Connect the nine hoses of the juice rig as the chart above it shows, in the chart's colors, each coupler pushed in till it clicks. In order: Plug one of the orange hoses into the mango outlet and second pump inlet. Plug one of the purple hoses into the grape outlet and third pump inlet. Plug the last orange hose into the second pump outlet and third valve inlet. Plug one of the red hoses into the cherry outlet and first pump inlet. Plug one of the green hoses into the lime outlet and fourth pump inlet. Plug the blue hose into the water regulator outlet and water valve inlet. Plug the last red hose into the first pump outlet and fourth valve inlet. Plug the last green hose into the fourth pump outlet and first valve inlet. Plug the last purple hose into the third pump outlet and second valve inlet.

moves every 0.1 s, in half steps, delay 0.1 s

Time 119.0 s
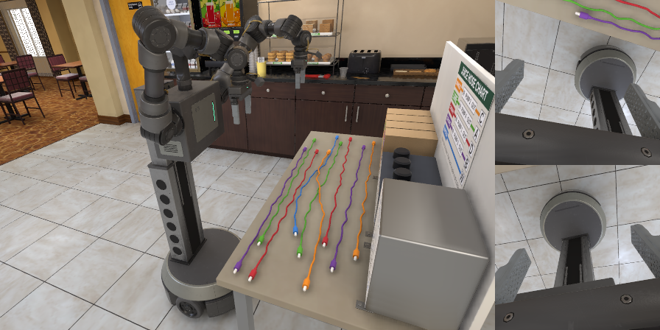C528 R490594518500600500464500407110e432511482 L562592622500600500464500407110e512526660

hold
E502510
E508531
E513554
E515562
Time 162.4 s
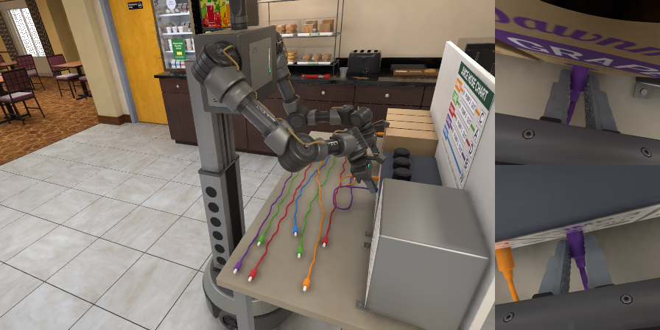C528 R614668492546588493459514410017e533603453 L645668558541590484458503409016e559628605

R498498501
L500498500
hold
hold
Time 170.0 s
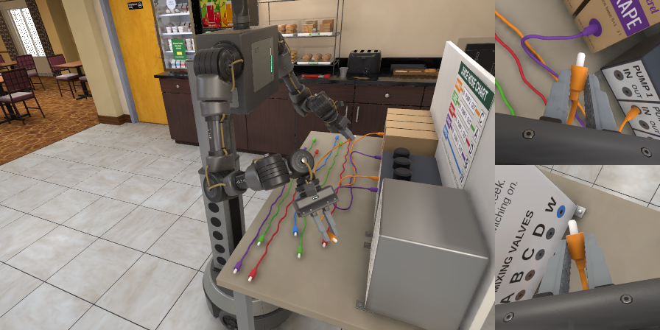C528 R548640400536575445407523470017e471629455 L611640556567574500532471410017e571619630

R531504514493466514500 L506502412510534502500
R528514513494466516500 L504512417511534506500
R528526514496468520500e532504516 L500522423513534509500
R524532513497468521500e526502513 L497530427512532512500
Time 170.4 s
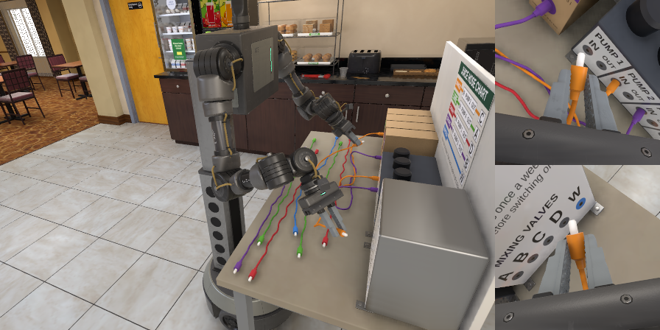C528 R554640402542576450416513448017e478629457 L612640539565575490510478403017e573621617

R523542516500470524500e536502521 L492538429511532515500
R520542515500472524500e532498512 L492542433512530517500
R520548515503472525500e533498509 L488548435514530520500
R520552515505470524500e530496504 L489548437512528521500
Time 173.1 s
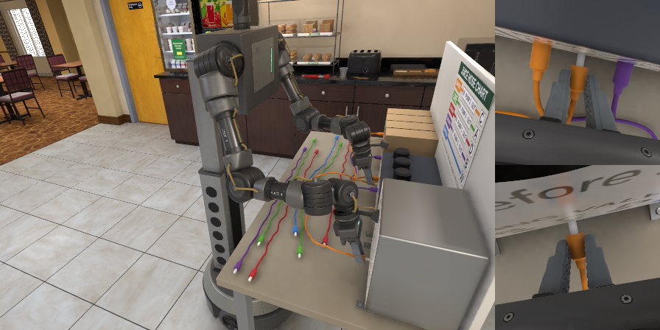C528 R572668405528593475459488410017e491622444 L616667504528594480458493409017e565622580

R542500481 L545500479
R538500482 L542500481
R526500486 L531498486
R512500492 L516498491
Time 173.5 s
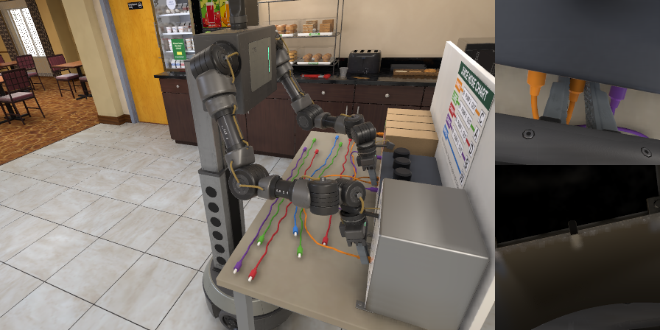C528 R575668404526593476459488410017e495619441 L619667502526595481458494409017e568619576

R500500500 L502498499
R496500502 L498498501
R496498502
hold
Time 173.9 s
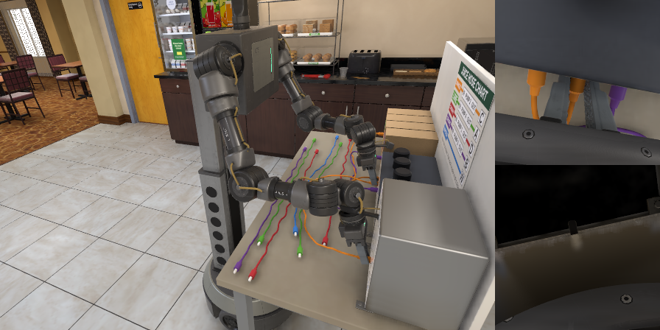C528 R575668404528593475459488410017e493621443 L619667502527594480458493409016e567621578

hold
R500498500499500498510 L503498501499500498510
R500498500500500500508 L501498502499500498509
hold
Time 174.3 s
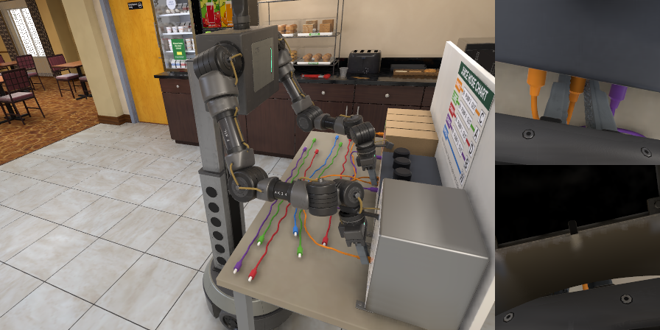C528 R575668404528593475459488410017e493621443 L619667502528594480458493409016e567621579

L500498500
R499500503 L498498501
R495490504 L495490502
R491480509 L491480509500498500500
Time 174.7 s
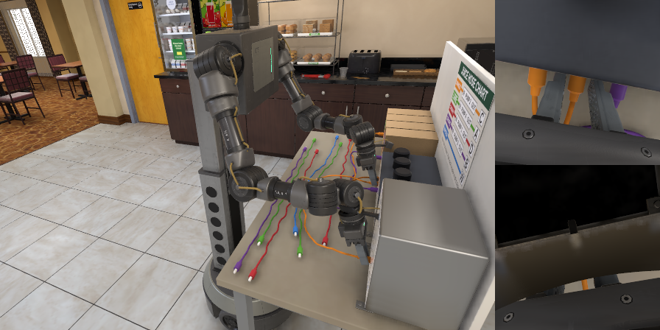C528 R574668404528593475459488410025e493621443 L619666502528594479458493409025e567621579

R482470515499504498500 L487470524500494500500
R477468522499510498500 L485468544500488500500
R470476527501520497500 L490480575499480498500
R468486532501530497500 L497492600501470497500
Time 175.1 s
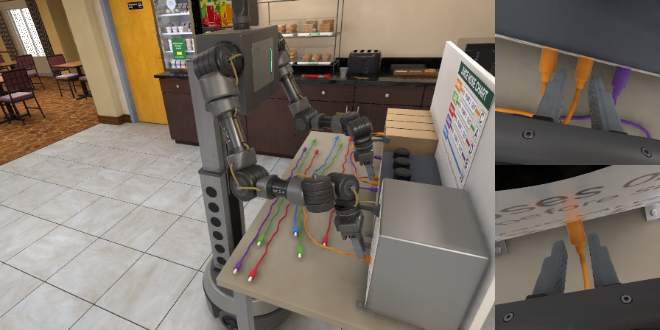C528 R571663406528592474456489411025e494624449 L617661507529594480462493408025e562623580

R467496535502534499500 L503502617503464497500
R471496533501536497500 L505502621503462497500
R472498530501538497500 L507502620501462497500e471518566
R472498530500538496500 L509500621501460497500e472514563
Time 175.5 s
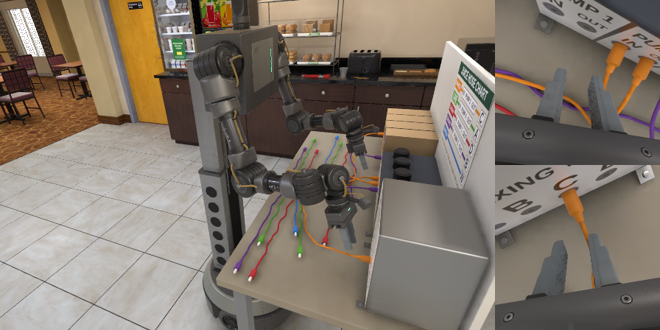C528 R565661413524592470438491422025e494628461 L617660528535593488483494402025e555629593

R475498531500538496500 L514500621503460497500e476510564
R476498529498538496500 L517500620504460498500
R480498529499538498500 L520500621504460498500
R484500527499538498500 L523500617504460498500
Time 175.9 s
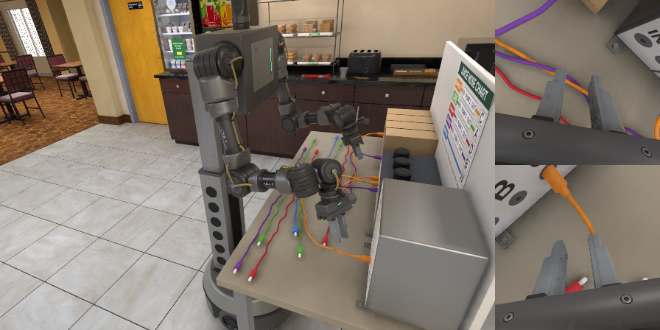C528 R560660419518592464419493442025e488630465 L619660552538592499510495401025e549631605

R487500526498538496500 L526498615505460496500
R488500523498538496500 L528498615505460496500
R490500522498538496500 L530500614504460498500
R493500523498538496500 L531500616504460498500
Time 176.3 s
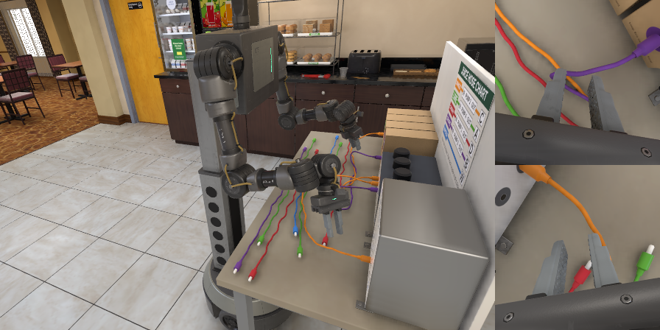C528 R557660424510591459406494465025e485631464 L624660575539592511537496407025e548631617

R494502520498538496500 L530502614504460498500
R496504520498538496500 L529506612504460498500
R497506521498540496500 L530510614504460498500
R497508521498540496500 L528514615504460498500
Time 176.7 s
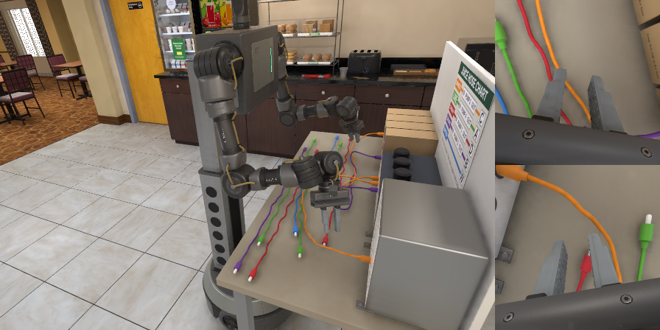C528 R556661428501590457400497491025e485630464 L630661598534591523561497421025e549629625

R495514522497538499500 L526522614506460499500
R495518522497538499500 L525526612504460500500
R495518522497536497500 L522530611504462500500
R495518522498534496500e503498492 L520530605504464498500
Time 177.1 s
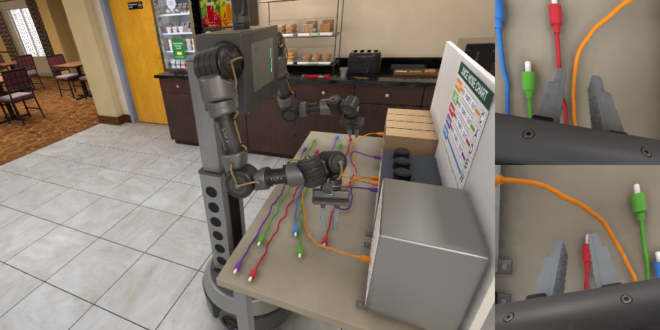C528 R555663433490590456402498519025e488630463 L636665621526590535580499440025e552626634

R493516519499528498500e499496483 L513524582504472498500
R492512512500520500500e496494477 L510516559502480499500
R496506506500510500500 L504508529502490499500
hold
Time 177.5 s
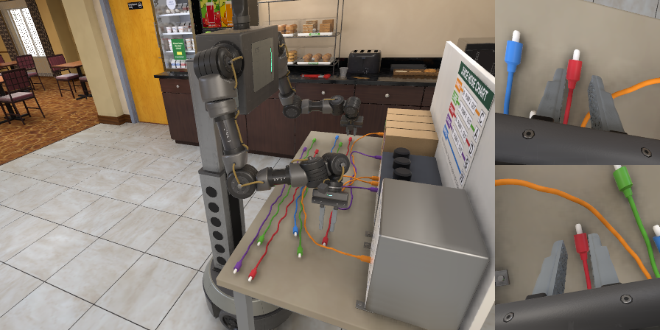C528 R554666437483589458407500538025e488629460 L639670638519589541591500458025e555623639

L500500500500500500500
hold
hold
hold
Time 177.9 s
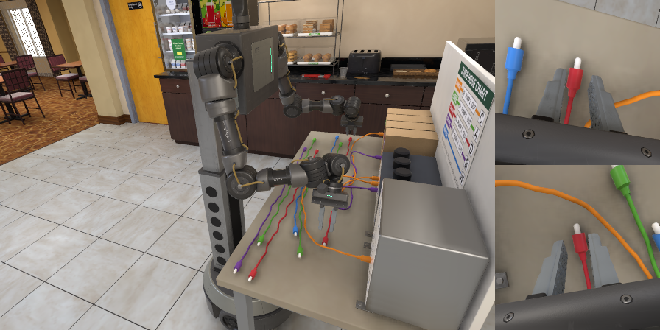C528 R554667437482589458408500539025e488629459 L639671640518589541591500460025e555623640

R500516500 L499506498
R500532500 L499516498500498500500
R499546498 L499526498
R499550498 L499532498
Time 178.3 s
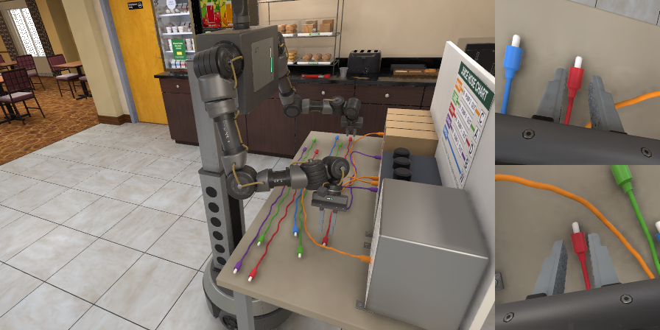C528 R554671437482589458408500539025e487629459 L639673639518589541592500460025e555623640

R499544498 L499532498
R500534500499500498500 L497528499
R500518500 L498518501
hold
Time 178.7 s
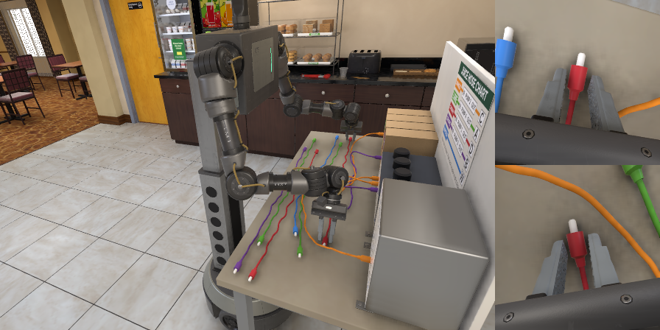C528 R554679437482589458408500539025e487628456 L639679639518589541592500460025e556622640

hold
R500500500500500500475 L500500500500500500475
hold
hold
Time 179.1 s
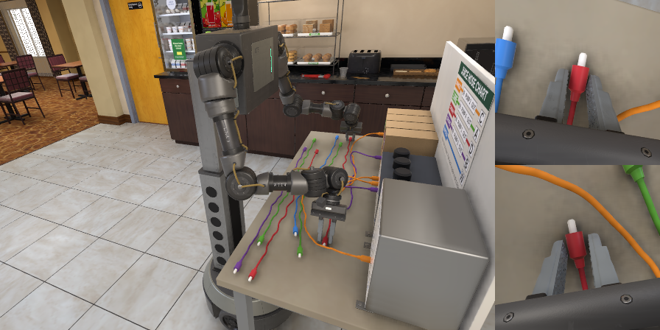C528 R553679437483589458408500539022e487628456 L639679639518589541592500460018e556622640

hold
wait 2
R501488502500496500500 L501488497500504500500
R504474505499490498500 L502472495499510498500
R515456518497484493500 L503454488499516494500
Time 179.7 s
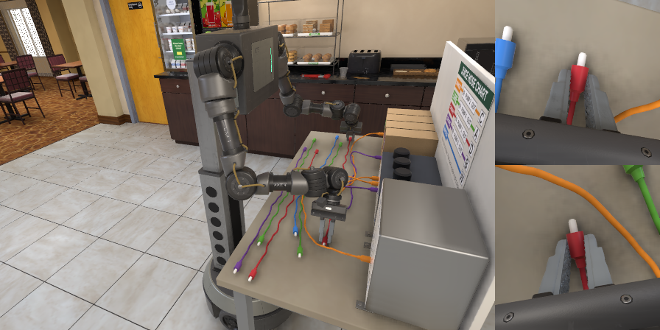C528 R554679437483589458408500538017e487628456 L639679639518589541592500460016e556623640

R527442530493478485500 L505444482498522490500
R538436544488476479500 L507438473496524486500
R544436553487474475500 L509438467495526485500
R549438559488474475500e517492484 L510438465496526482500
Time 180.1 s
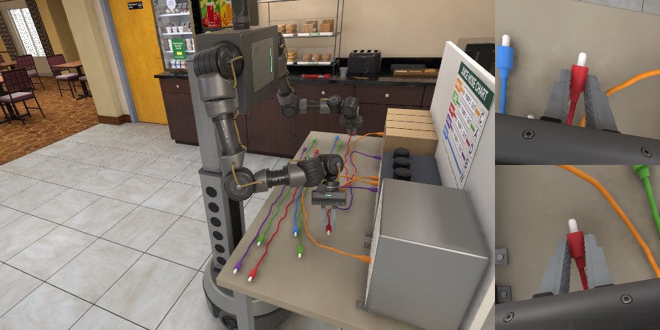C528 R558668442497588452404510525017e485628455 L640668636529588537585494447016e551624641

R550438561488474475500e525490487 L510440465496526482500
R551438563488474475500 L509440463498526481500
R550440565487474475500 L509442463498528481500
R552444566487472477500 L507444462501528482500
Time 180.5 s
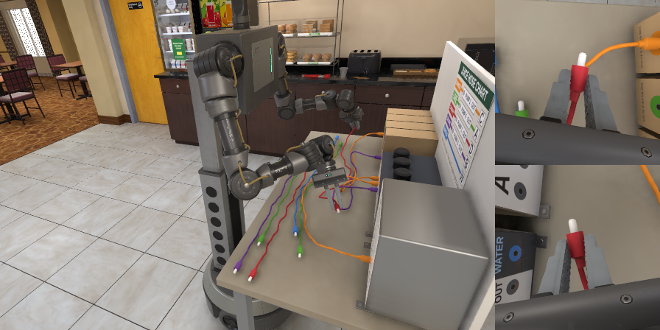C528 R568656454521581446404529506017e490625451 L642656629546585528573483434016e546626640

R554446570486470480500 L506446460501528484500
R555450572487470482500 L508450459504528485500
R556454580487468482500 L507456457507530486500
R558462583491468484500 L507464457508532488500
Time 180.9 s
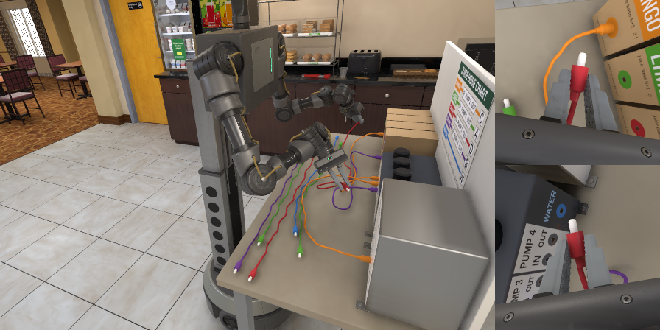C528 R579645468544571445411542483017e502621448 L643645621560578518556476421016e543627637

R559470585492466486500 L504472456509532491500e505504491
R563480590491464491500e581460509 L504482452512534492500e510502493
R563490590493462494500e587448502 L505490454515534495500e515496504
R563502594497462499500e585442503 L504506452516534501500e510504482
